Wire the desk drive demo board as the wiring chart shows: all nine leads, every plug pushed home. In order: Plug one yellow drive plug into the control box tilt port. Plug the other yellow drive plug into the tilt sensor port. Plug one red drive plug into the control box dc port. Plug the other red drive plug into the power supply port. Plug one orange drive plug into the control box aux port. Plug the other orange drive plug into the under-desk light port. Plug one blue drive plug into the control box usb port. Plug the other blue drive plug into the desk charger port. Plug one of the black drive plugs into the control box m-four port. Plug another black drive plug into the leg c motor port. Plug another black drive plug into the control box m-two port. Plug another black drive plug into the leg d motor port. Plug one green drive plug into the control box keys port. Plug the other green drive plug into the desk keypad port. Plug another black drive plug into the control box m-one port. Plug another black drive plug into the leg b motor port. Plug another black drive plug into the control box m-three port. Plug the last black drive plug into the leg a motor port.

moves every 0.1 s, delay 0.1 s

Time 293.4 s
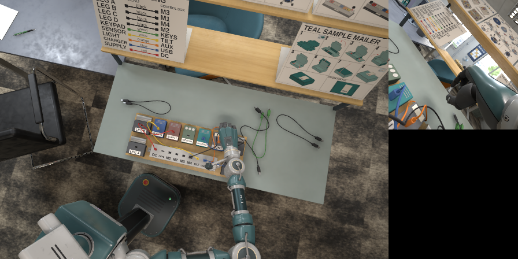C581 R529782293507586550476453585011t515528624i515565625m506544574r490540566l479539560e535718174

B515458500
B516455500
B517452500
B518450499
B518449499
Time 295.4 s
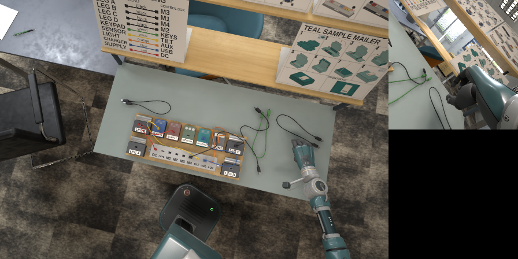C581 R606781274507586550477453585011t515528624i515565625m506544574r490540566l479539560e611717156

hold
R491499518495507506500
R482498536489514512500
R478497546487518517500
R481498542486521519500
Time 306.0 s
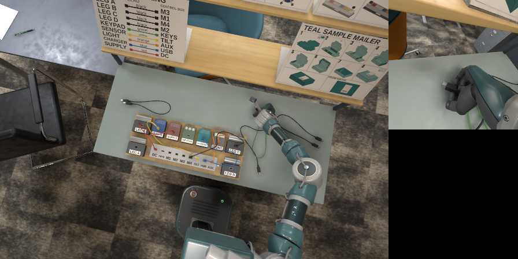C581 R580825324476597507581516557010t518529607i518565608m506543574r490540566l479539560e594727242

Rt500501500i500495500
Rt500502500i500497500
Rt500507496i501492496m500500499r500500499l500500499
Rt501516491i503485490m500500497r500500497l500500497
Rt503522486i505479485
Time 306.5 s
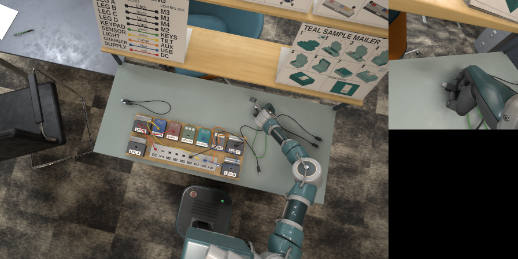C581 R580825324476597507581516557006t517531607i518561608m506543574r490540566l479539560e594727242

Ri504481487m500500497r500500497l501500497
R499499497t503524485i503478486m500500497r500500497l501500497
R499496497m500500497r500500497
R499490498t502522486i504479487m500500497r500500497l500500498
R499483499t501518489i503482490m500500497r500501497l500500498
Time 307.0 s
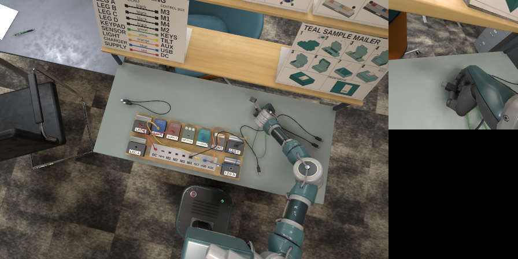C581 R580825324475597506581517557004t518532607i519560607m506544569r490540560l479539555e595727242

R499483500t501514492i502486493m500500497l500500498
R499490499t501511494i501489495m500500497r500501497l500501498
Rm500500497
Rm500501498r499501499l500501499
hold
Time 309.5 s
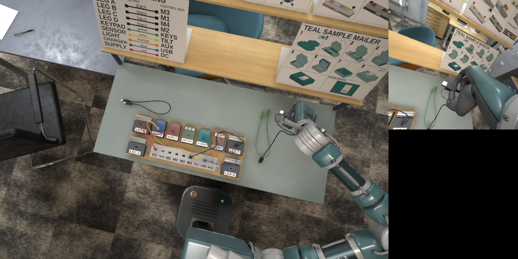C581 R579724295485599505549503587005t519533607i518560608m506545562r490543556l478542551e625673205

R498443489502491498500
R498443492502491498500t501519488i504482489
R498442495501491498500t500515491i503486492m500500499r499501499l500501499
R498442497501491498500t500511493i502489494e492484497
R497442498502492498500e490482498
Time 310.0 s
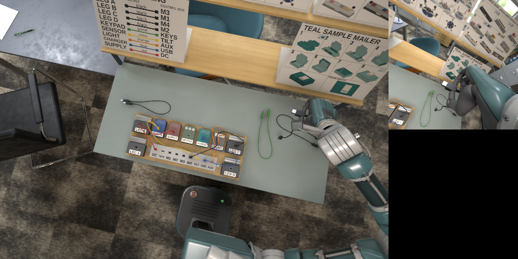C581 R579692290488599507532497595005t518533607i518560608m506545562r490543555l478542550e625666198

R497442499503493498500m500500501l500500501e489483500
R498443499502493499500e488483503
R498444499501494499500e486483505
R498450499501495499500e485484506
R497458498501496499500e486486505
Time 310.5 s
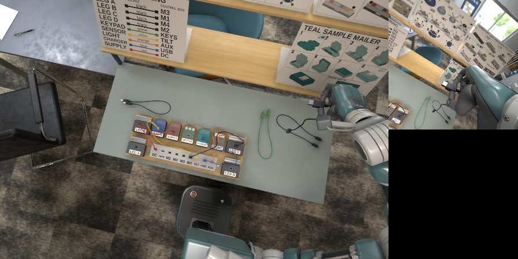C581 R579662290490599508520494598005t518532607i518560608m506545562r489544555l477542551e618656199

R498471498r500500501
R498486499501499500500
hold
R499500499
hold
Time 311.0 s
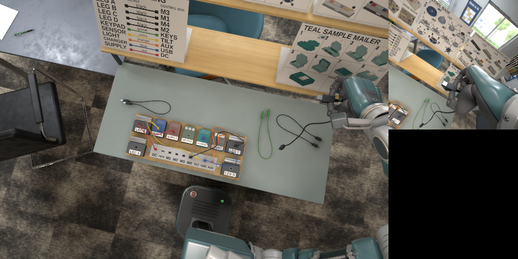C581 R579652290490599509517493598005t518532607i518560608m506545562r489543556l477542551e614652201

hold
hold
hold
hold
hold
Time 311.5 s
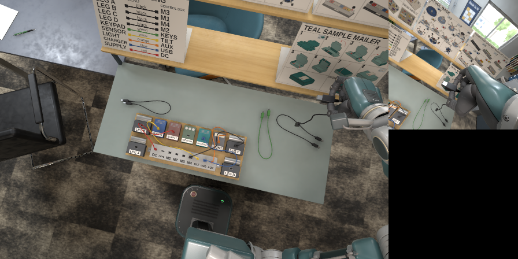C581 R579652290490599509517492598005t518532607i518560608m506545562r489544556l477542551e614652201

hold
hold
hold
hold
hold
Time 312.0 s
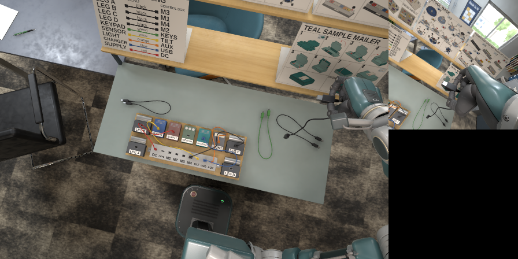C581 R579652290490599509517492598005t518532607i518560608m506545562r489544556l477542551e614652201

hold
hold
hold
B499499504
B497497516
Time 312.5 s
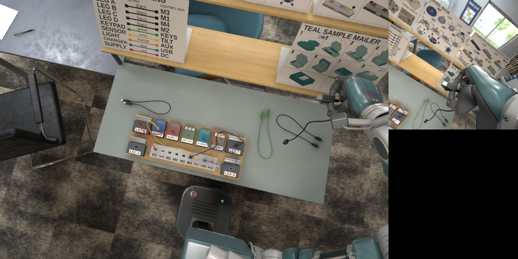C581 R579652290490599509517492598005t518532607i518560608m506545562r489544556l477542551e614652201

B494493534
B492489551
B490485562
B489484568
B489484568
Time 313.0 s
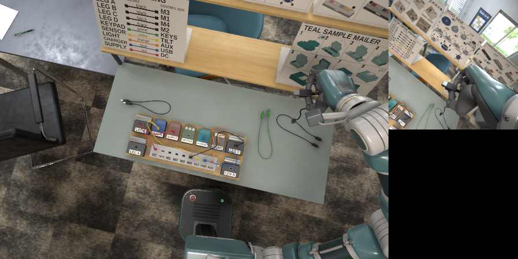C581 R565652294489599508504492600005t518532607i518560608m506545562r489544556l477542551e612652210

B490486563
B491488553
B494492539
B497495520
hold
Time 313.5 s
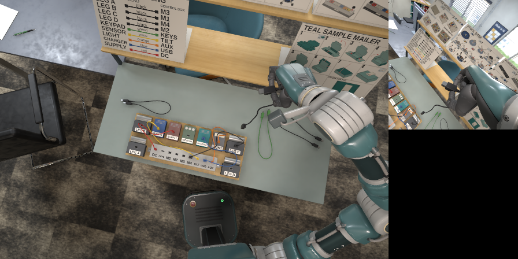C581 R543652296487599505482493598005t518532607i518560608m506545562r489544556l477542551e606652224

hold
hold
hold
hold
hold
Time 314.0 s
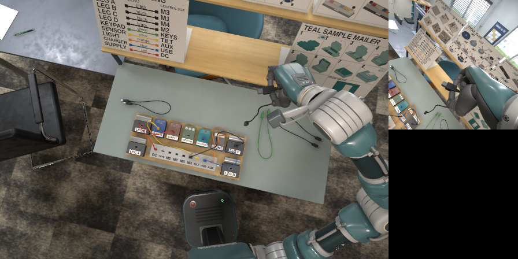C581 R543652296487599505482493598005t518532607i518560608m506545562r489544556l477542551e606652225

hold
hold
R480502511500498499500
R461504523500495497500
R446506533500492495500t499512493i502488494
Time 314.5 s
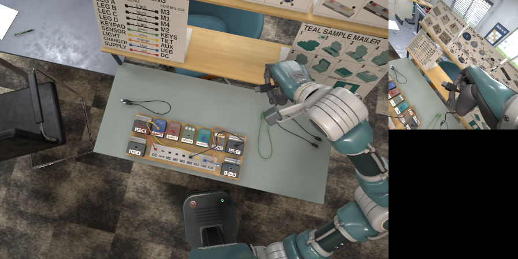C581 R539653299488599505480493598005t518532607i518560608m506545562r489544556l477542551e604651226

R442506535500490494500
R442506534501488494500t500514491i503485492e439499525
R445507532502487494500t501517489i504483490e434503521
R450511530502487494500t501519488i504481489e433509518
R452517528502488494500t502522486i505479486
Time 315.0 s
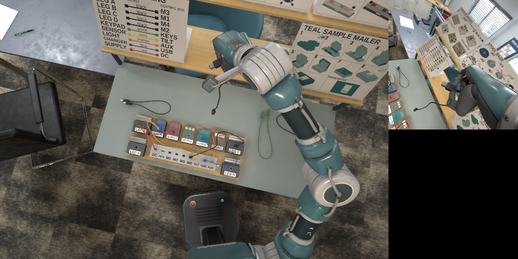C581 R513656317497600504462496593005t518532607i518560608m506545562r489544556l477542551e573650240

R455527527502487494500t502523484i505477485
R457538525503486493500
R464548522504486493500
R472554517504487494500
R483559513504488495500
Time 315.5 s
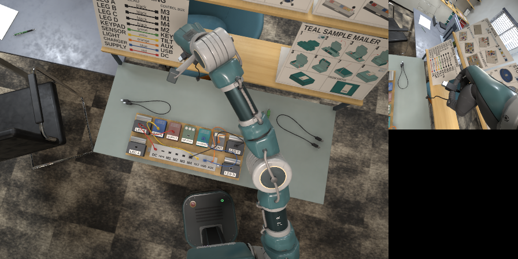C581 R489675333509599508439499579005t518533607i518560608m506545562r489544556l477542551e541661247

R490562509503489495500e519525516
R497564506503491496500e524524516
R499565503503493497500e525526515
R500564502502495498500e521528513
R500561502t501521486i504479486e514527511
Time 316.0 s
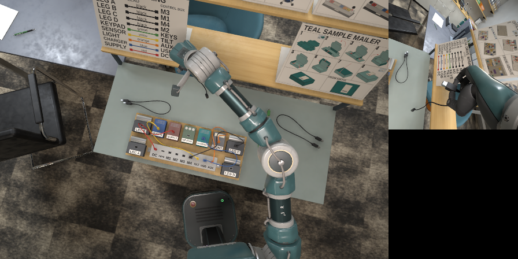C581 R486709338515598515427501568005t518533607i518560608m506545562r489544556l477542551e551674255

R497555493501499499500t501516489i504483489m500500499r500500499l501500499e515521507
R494549478503498498500t500512492i502487493m500500498r500501498e520511504
R491542462507495495500t499510493i502488494m500500499r500500499e522500500
R490539452510492492500t500511493e516494498
R488535447512490490500t500513492i503486492m500500501l500500501e508491497
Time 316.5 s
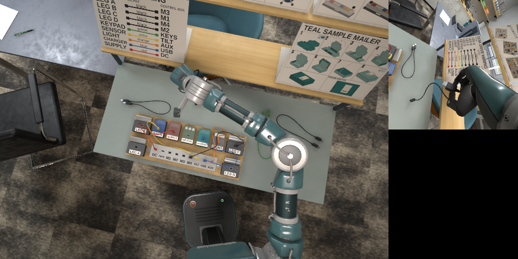C581 R484735329519596523423500563005t517533607i518560608m506545561r490544555l478542550e562681258

R487534444514489489500t501516490i503483490r500500501e500490497
R486532443516488489500t502519488i504481488m500500501e494494498
R487533442518487489500t502521486i503479486e493510503
R488532442519487490500t502523484i503478484e488519506
R489532443519487491500e485532509
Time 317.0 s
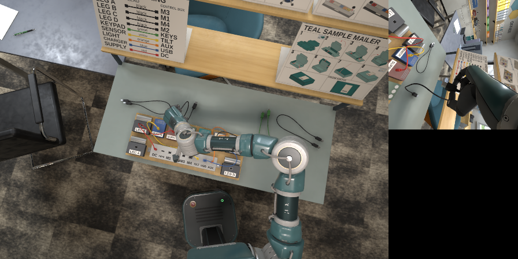C581 R478752301528580553411501546005t517533607i519560608m506545562r490543556l477542551e562678257

R489532444520487492500e484545510
R489535445520488493500e482557509
R490541451518489494500
R491548459517490494500
R494554471514491496500e503595491
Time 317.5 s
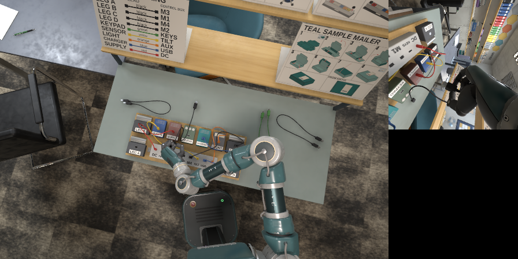C581 R473768277523557579404500527005t517533607i518560608m506545562r490543556l477542551e552700261

R496557482511493497500t502521486i504479486e522608484
R504556493507497498500t503522485i505477485e524589478
R502546497t503523484i505477484e515557479
R500529499i505478485e510533486
Rt502520486i505480486e505514494
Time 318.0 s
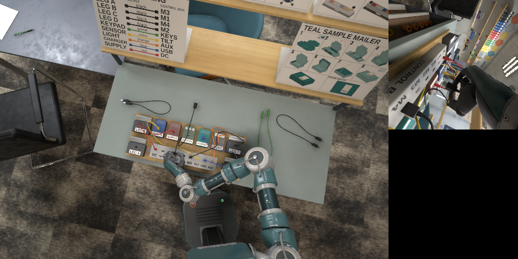C581 R472794269517542589402501518005t518533607i518560608m506545562r490543556l477542551e556741253

R499502500t501518488i504481488
Rt500514492i503485492m500500499r500500499l501500499
Rt500510494i502489494
hold
Rm500500501
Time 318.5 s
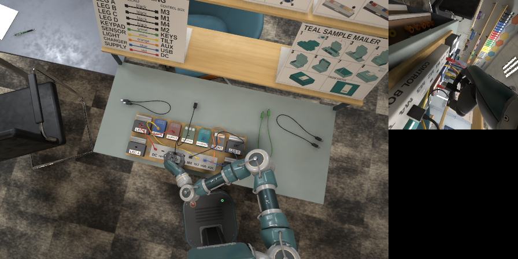C581 R472797269516542589402501517005t517533607i518560608m506545561r490543555l478542550e557744252

R499500500l500500501
hold
hold
hold
R500505499
R500511499500500499500e503511494
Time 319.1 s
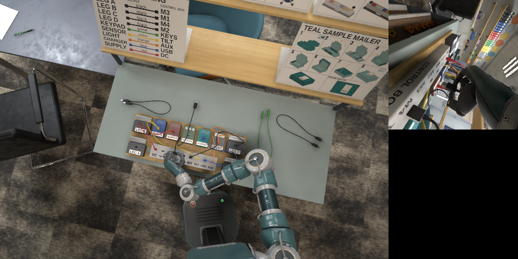C581 R472798269516542589402501517005t517533607i518560608m506545563r490543555l478542551e557744252

R501514499500501498500e503516491
R501514499e503514491
R500511499501500499500e501509494
R500509499
R499508499
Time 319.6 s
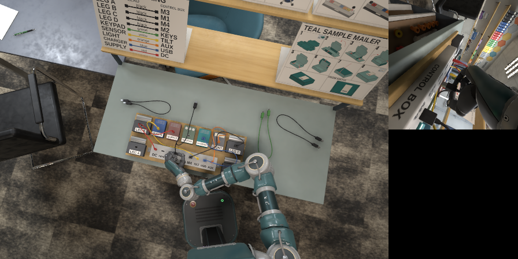C581 R472804269518541590402503518005t517533606i518560608m506545563r490543555l478542551e558750248

R499506499
R499504499
hold
Rt502513493i503486493r500500501
Rt502515491i503484491
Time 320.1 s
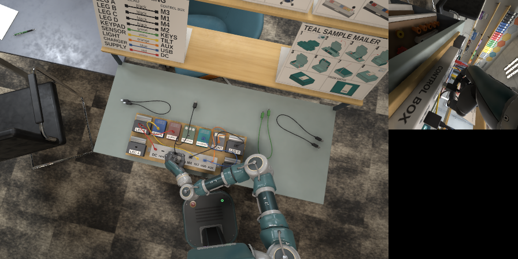C581 R472806269518541590402503518005t517533606i518560608m506545563r490543555l478542551e558751247

Rt502518489i503482489
Rt503520488i502480487
Rt504522486i503478485
Rt504523485i504477484
hold
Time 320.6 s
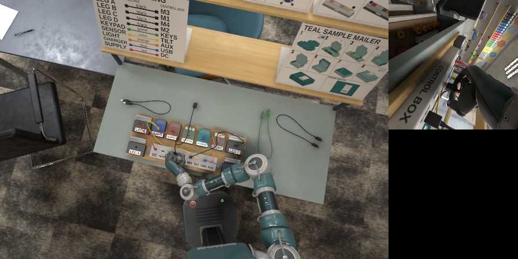C581 R472806269518541590402503518005t517533606i518560608m506545563r490543556l478542551e558751247

hold
hold
R500502498
R501502497
R501503497
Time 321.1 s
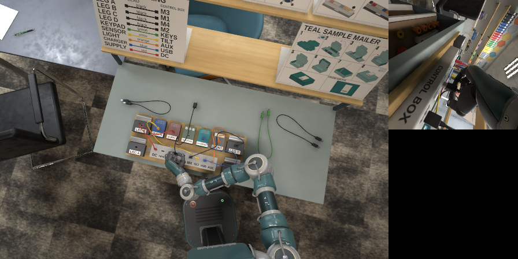C581 R472806269518541590402503518005t517533607i519560608m506545563r490543556l478542551e558751247

R501504497
R501505497
R501506497
R502507497
R502508497499500499500
R503509497
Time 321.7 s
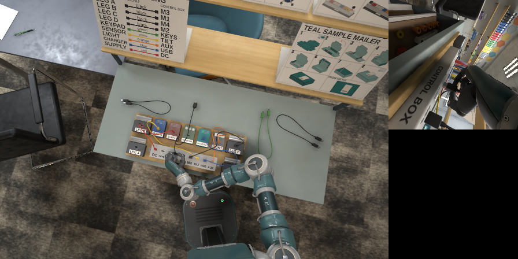C581 R472806269517540590402502518005t516533607i519560608m506545563r490543556l478542551e558752247

R503510497
R503511497
R504511496
R504512496
R504513496
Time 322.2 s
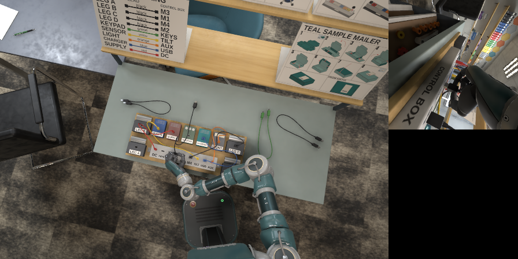C581 R472807269517541590402502518005t514534606i519561609m506545563r490543556l478542551e558752247

R504513496
R504513496e503509494
R504513496e505512492
R505514496e506512491
R505514496
